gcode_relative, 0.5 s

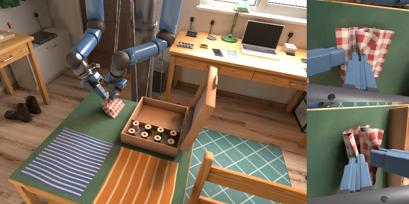R 396 -43 846, -4 61 -79, -7 79 61, 2. L 396 -1 854, -3 -25 -97, 6 97 -25, 2. Base. Camera 1122 377 1465, -77 -17 -62, -28 96 8

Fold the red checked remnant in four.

T1 G91 G1 X0.1 Y-27.9 Z-18.5 A5.2 B-0.2 C-0.5 S3.0
T2 G91 G1 X0.4 Y-28.6 Z-14.5 A5.0 B-0.1 C0.0 S3.2
